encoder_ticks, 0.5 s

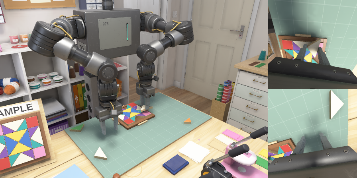R joints 97 32 -124 105 -59 -2 -19, 492 -260 57, 0 0 -100, -1 -100 0, 49. L joints 90 -3 -109 99 -71 -3 97, 422 -7 65, 0 0 -100, 100 -9 0, 38. Torso joints 756. Base. Camera 1165 -604 604, -74 52 -42, 58 82 0
3148,2413,635,3242,1375,2027,1836,49,3067,2015,803,3179,1242,2009,3149,38,756,0,0,2048

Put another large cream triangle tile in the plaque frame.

3133,2455,618,3001,1385,2132,1623,49,3045,1914,810,2976,1239,2049,3158,32,757,0,0,2048
